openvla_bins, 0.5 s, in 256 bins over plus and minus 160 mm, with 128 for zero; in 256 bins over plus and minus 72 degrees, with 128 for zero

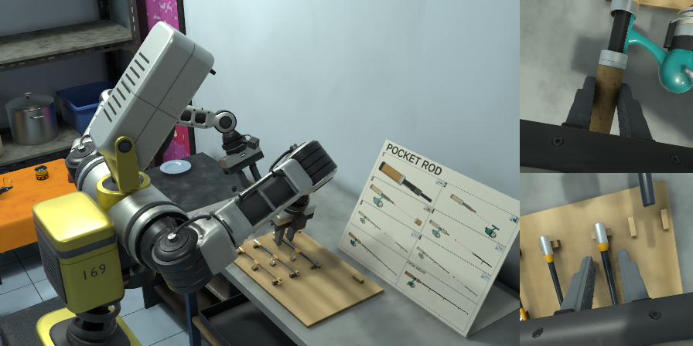R 62 165 1686, -15 72 68, 83 -27 48, 26. L -12 46 1835, 40 89 20, -81 45 -37, 25. Base. Camera 936, -3 -89 -45

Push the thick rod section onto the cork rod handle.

128 131 130 128 128 128 61 128 128 128 128 128 128 1 128 128 128
